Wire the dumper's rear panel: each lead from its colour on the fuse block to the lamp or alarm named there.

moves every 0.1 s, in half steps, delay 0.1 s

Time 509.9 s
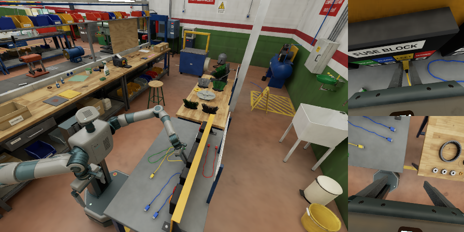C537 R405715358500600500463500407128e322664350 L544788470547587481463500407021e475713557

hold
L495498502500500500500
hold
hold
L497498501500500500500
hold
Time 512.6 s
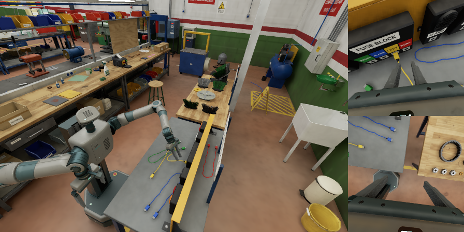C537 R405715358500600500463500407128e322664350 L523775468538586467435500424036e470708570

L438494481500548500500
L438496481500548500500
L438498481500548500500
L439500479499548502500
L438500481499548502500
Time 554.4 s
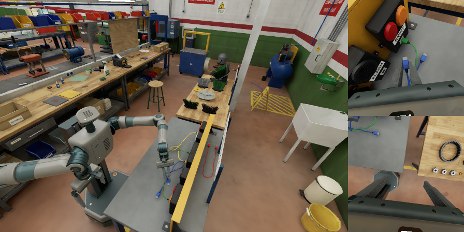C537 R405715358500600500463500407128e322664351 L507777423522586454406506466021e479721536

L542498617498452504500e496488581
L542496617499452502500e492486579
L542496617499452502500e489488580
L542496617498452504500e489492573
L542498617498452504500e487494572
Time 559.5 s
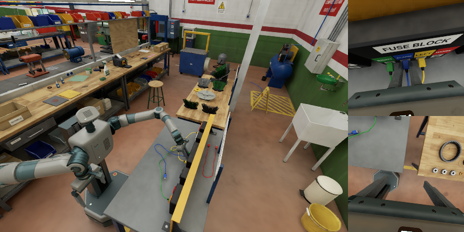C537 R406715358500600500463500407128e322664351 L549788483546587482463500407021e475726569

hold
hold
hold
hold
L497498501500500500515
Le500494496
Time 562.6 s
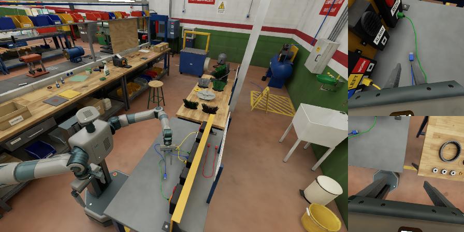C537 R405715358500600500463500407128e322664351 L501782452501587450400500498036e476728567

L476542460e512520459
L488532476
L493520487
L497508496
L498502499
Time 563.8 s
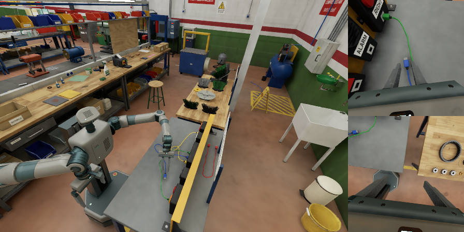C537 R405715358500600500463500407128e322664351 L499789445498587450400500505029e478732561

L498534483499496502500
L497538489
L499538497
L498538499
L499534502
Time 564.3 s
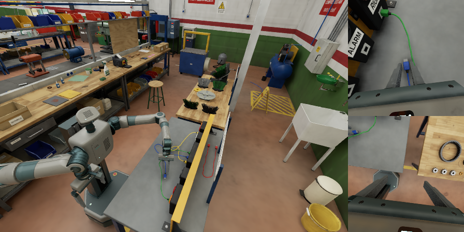C537 R405715358500600500463500407128e322664351 L498797442498586450400499503029e478736559

L499524502
hold
hold
hold
L499498502500498500471
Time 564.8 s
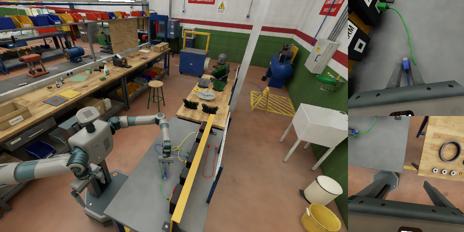C537 R405715358500600500463500407128e322664351 L498801442498586450400499503029e478738559

hold
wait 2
L497496501
L497478501e500482496
L497456501
L499438502498488499500
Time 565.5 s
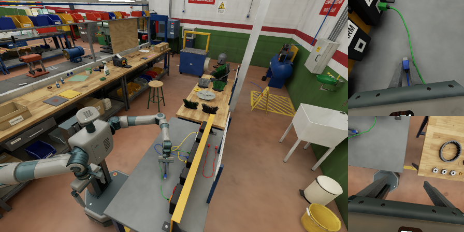C537 R405715358500600500463500407128e322665351 L498800442498586450400499502021e478736559

L499432502501474498500
L500438500500460500500
L501446498500454500500
L505452496500452500500
L507454495500450500500
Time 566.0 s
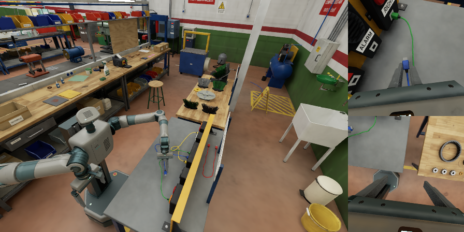C537 R405715358500600500463500407128e322665351 L499786442511586451403500477021e477726559

L511456492500450500500
L513458489500450500500
L516464483500450500500e501458451
L521470477500450500500e501460442
L526480475500450500500
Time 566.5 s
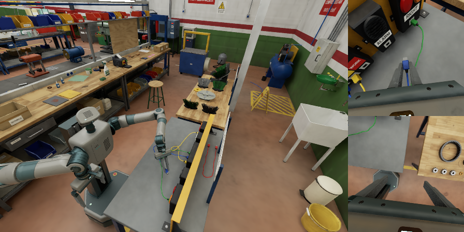C537 R405715358500600500463500407128e322664351 L502779439526587457415500447021e477717552

L530490473501450498500
L532498474501450498500
L534504475501450498500
L532510478498450499500
L534516479498452499500
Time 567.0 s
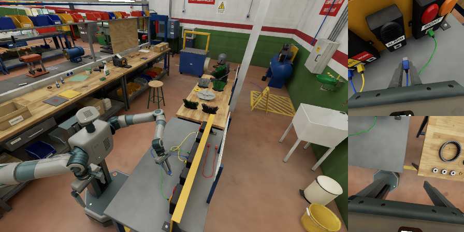C537 R405715358500600500463500407128e322664351 L509778433541587472443500418021e477714537

L538528479498458499500e499510429
L542538479500466500500
L541542483500478500500
L533536488
L522524493
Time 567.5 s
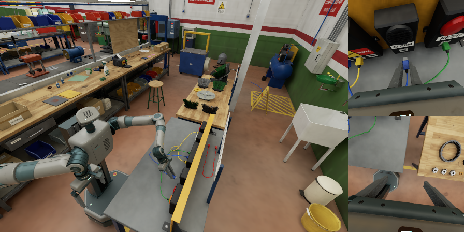C537 R405715358500600500463500407128e322664351 L516785429546587481462500407021e477718525

L512512499
L504504500
L502500501
hold
hold
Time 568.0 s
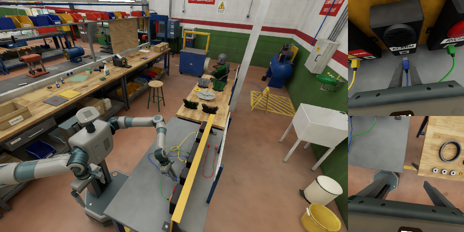C537 R405715358500600500463500407128e322664351 L519788428546587481463500407021e478719525

hold
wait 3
L510498498500498500500
L521500495
L524500492
L519498494
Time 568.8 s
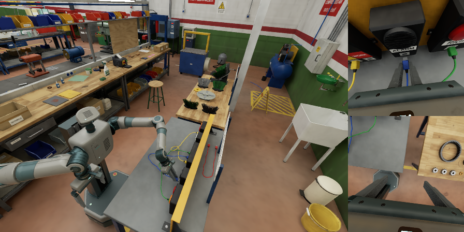C537 R405715358500600500463500407128e322664351 L522788427546587482464500407021e478720523

L515496497499500497500
L513496498
L515498497
L516498495
L521498495
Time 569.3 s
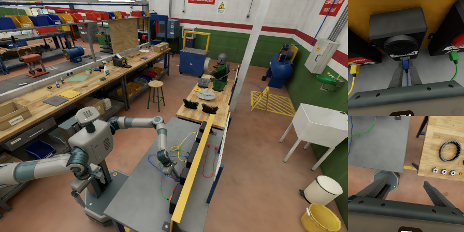C537 R405715358500600500463500407128e322664351 L525788426547587482464500407021e477721521

L523498494
L523498494
L523498494e499502486
Le499502488
hold
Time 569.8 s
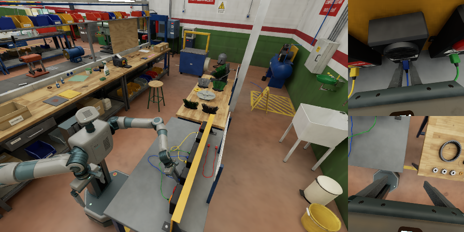C537 R405715358500600500463500407128e322664351 L526788425546587482464500407021e477721519

L509500500
L503500504
L498500504
L495498504
L495498504
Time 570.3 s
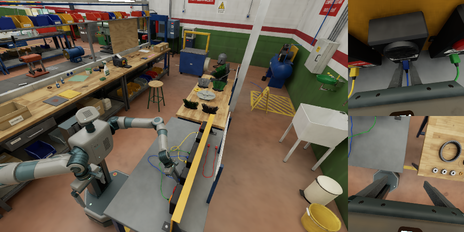C537 R405715358500600500463500407128e322664351 L526788425547586482464500407021e477721520

hold
hold
L495498504500500500515
hold
hold
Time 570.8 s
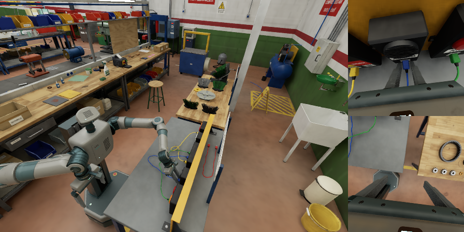C537 R405715358500600500463500407128e322664351 L526788425547586482464500407036e478721521

hold
L499496502
L491484504
L482466509
L467442516501500503500e494464515
L456426524502500505500e492450520
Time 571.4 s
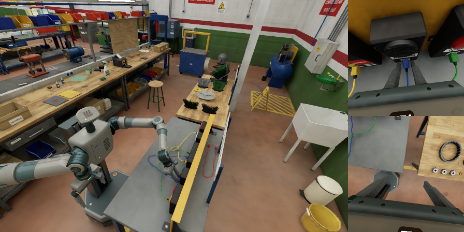C537 R405715358500600500463500407128e322664351 L524785426547586482464500407036e477718522

L443414536504500509500e490442528
L434412549504500514500e489444537
L426418558505500516500e489448546
L427426566507500517500
L432438564506500514500
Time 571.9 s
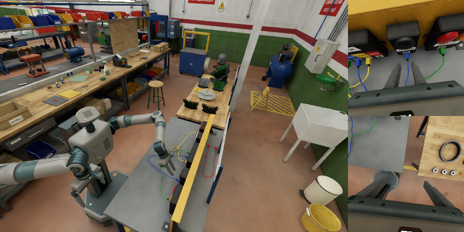C537 R405715358500600500463500407128e322664351 L511767435540590484464500407036e475706531

L444450554505500512500
L463470537
L481484519
hold
hold
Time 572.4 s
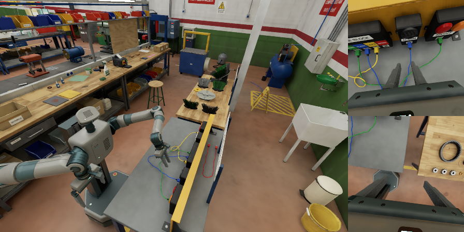C537 R405715358500600500463500407128e322664351 L503761442535593486463500407036e474702537

hold
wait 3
L500498504
hold
hold
R498496504
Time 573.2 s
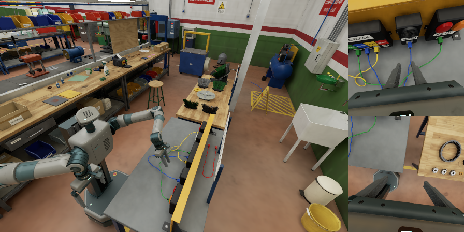C537 R405715358500600500463500407128e322664351 L503761443535593486464500407036e474702537

R498490504e506490501 L498490504e500492500
R498480504e506480501 L498480504e500482500
R498468504e507468499 L498468504e501468498
R498456504e507458499 L498458504e501460498
R498446504e507450499 L498448504e501452498
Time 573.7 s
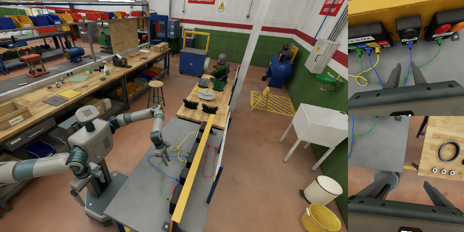C537 R405710358500600500463500407128e322660351 L503755443535593486464500407036e474698537

R498438504e508444502 L499438502e499446497
R498432504e509442505 L499432502e499444497
R498436504e507444504 L499434502e499446497
R498440504e508446502 L498440504e501450498
R498448504e507448499 L498448504e501452498
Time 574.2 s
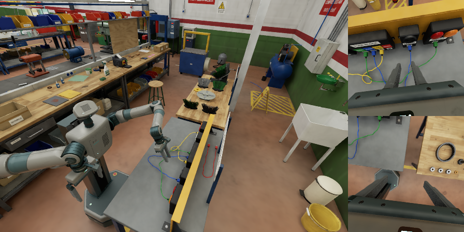C537 R405698358500600500463500407128e322648351 L503743443535593486464500407036e473686537

R499446502e507448499 L498448504e501452498
R499448502e507448499 L499450502e501452498
R498446504e507448499 L499446502e501450498
R498446504e507446499 L498446504e501450498
R498444504e507446499 L498444504e501448498
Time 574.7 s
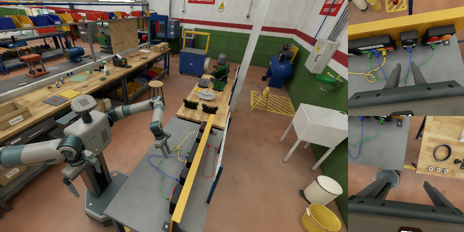C537 R405687358500600500463500407128e322638351 L503733442535593486464500407036e473675537

R498444504e507446499 L498444504e501450498
R498444504e506446501 L498444504e502450496
R498446504e506446501 L498444504e502450496
R498446504e507446499 L498448504e502450496
R498446504e507446499 L499446502e502450496
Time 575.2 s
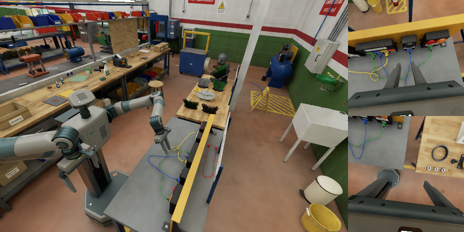C537 R405675358500600500463500407128e322626351 L503721443535593486464500407036e473664537

R498444504e507446499 L499444502e502450496
R498444504e506446501 L499442502e501448498
R498444504e508446502 L498444504e501448498
R500444504e507446499 L498446504e501450498
R500444504e507446499 L498446504e501450498
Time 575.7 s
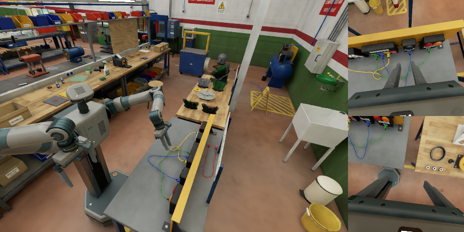C537 R405665358500600500463500407128e322615351 L503710442535593486464500407036e473653537

R498444504e507446499 L498446504e501450498
R498446504e507446499 L498446504e501450498
R498446504e507446499 L498446504e501450498
R498446504e507446499 L498446504e502450496
R498452504e505448498 L498452504e502452496
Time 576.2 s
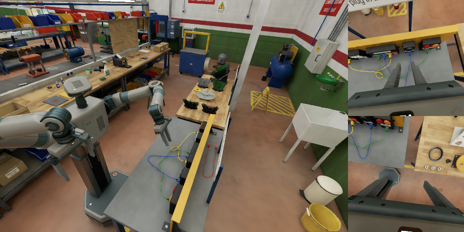C537 R405653358500600500463500407128e322604351 L503698443535593486464500407036e473641537

R498460504e506452497 L498460504e504458497
R497470505e506466497 L498472504e504470497
Re505480498 L498482504
hold
hold
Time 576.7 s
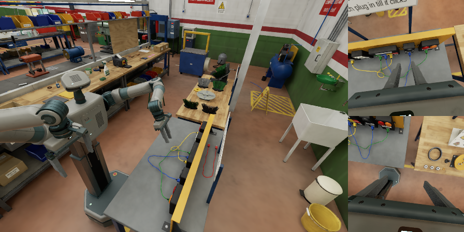C537 R405649358500600500463500407128e321597350 L503694443535593486464500407036e474635537

hold
R498496504 B500501499
B500507493
B499516484
B498526473
B497535464
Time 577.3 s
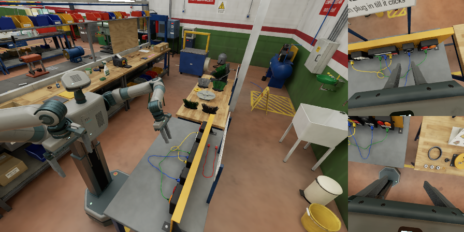C537 R401649359500600501459501409128e318597357 L503694440534593485460500408036e477635537

B497544455
B497552448
B497558441
B497564435
B497568429
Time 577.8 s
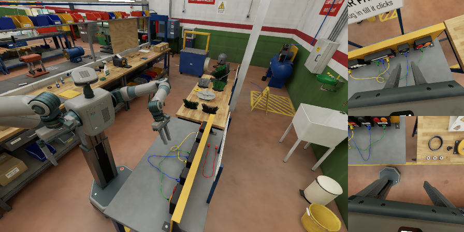C537 R387648373500600500445500417128e303597388 L501694436531593479445500416036e493635534

B497571426
B497573425
B497573425
B497572425
B497570428
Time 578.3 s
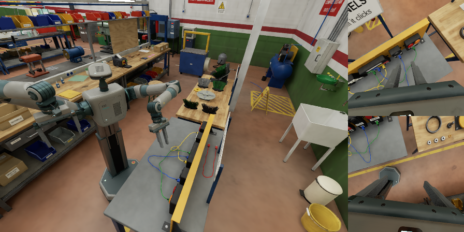C537 R368648400500600500423500436128e291597434 L495694428524593471423500436036e514635524

B497567432
B497562437
B498556442
B498549450
L497498501 B497540458
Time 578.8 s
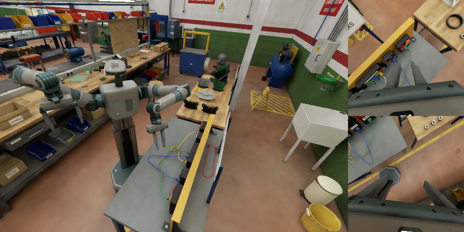C537 R360648422500600500412500453128e292597473 L490694423518593467412500453036e529635512

B497531467
B498522476
B499513487
hold
hold
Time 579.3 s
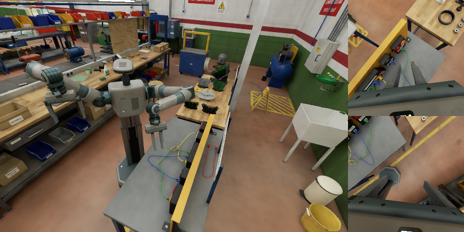C537 R358648432500600500408500461128e294597486 L488694421515593465408500461036e533635508

hold
hold
hold
hold
hold
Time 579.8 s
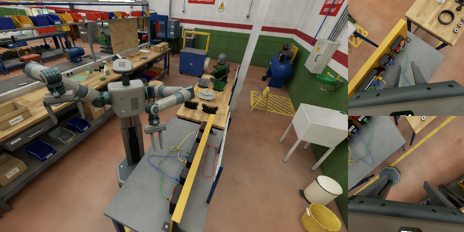C537 R357649431500600500408500461128e294597486 L487694421515593466408500461036e533635508

hold
hold
hold
L511500517500500500504
L523500533
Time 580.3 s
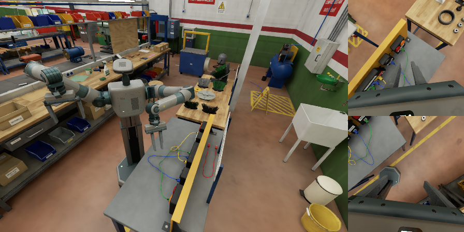C537 R358649431500600500408500461128e294597486 L487694421515593466408500461037e534635508

L541502551
L552502564500502500500
L565504579500504500500
L572506590502508501500e571514585
L580508601502510501500e578518602
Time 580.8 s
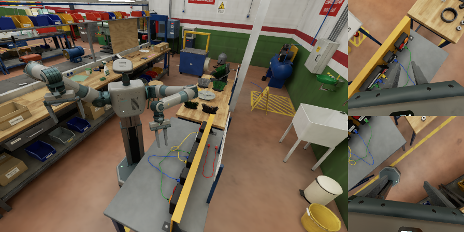C537 R358648431500600500408500461128e294597486 L496695432514593465407500462040e545637521

L584508607504514502500e578522613
L588508612504516500500e574526621
L588508612504516500500
L590510613504518500500
L588510612504518500500
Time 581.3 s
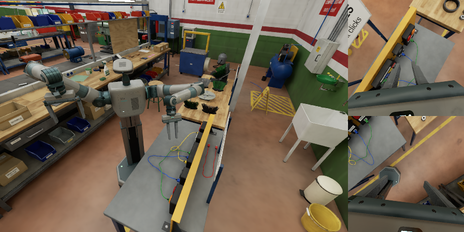C537 R358648432500600500408500461128e294597486 L516697456510593465404500473040e561642547

L588510612504518500500
L588510612504516500500
L588508612504516500500
L588508612504516500500e520544637
L587508614504518500500
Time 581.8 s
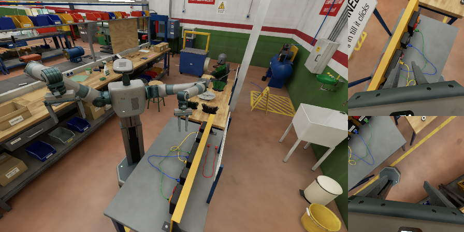C537 R358648432500600500408500461128e294597486 L533699477506594466401500484040e569653576

L588508612503518499500
L588508612503518499500
L587508609503516499500
L586510611505516498500
L586510611505516498500
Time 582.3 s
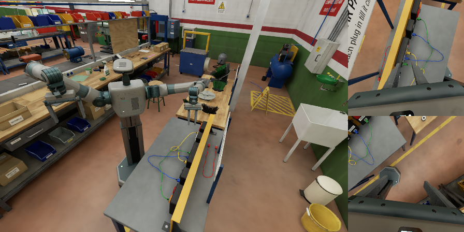C537 R358648432500600500408500461128e294597486 L553701502501595468400500498040e568664603

L589510610505518498500
L590508608503518499500
L593510607504518497500
L594510606504516497500
L595510602504516497500e477532553
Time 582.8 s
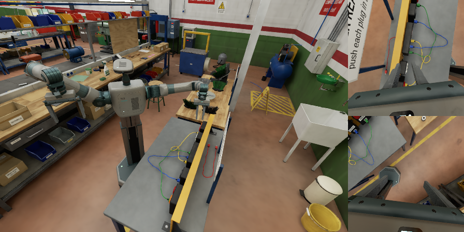C537 R358648432500600500408500461128e294597486 L573704524497595470401501511040e563673622

L599512600504516497500e478530542
L604512595504518497500
L606514590504518497500
L610516583504518497500
L615518574504516497500
